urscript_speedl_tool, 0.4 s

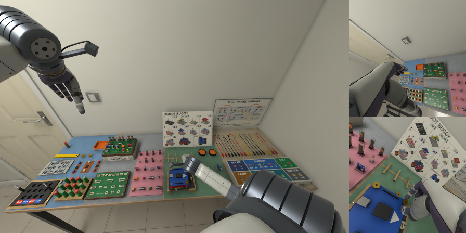R 66 696 424, 1 100 0, -2 0 100, 9, tips 16 30 124, 16 65 125, 6 44 67, -10 40 59, -22 39 53. L -335 197 365, 0 100 0, 61 0 -80, 96, tips 15 12 123, 21 -106 124, 4 -106 125, -13 -107 122, -28 -104 102. Base. Camera 788, 0 57 82, 100 0 0

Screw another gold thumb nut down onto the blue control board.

speedl(in_tool([0.005, -0.002, -0.001, 0.01, 0.00, -1.91]), a=5) # right
rq_move(248) # right
set_thumb([-0.002, 0.013, 0.000]) # right
set_index([0.001, -0.010, 0.000]) # right
set_middle([0.000, 0.000, 0.020]) # right
set_ring([0.000, 0.002, 0.019]) # right
set_little([0.002, 0.000, 0.016]) # right
speedl(in_tool([0.000, 0.000, 0.000, 0.00, 0.00, 0.00]), a=5) # left
rq_move(0) # left
set_thumb([0.000, 0.000, 0.000]) # left
set_index([0.000, 0.000, 0.000]) # left
set_middle([0.000, 0.000, 0.000]) # left
set_ring([0.000, 0.000, 0.000]) # left
set_little([0.000, 0.000, 0.000]) # left
set_base([0.000, 0.000, 0.000])
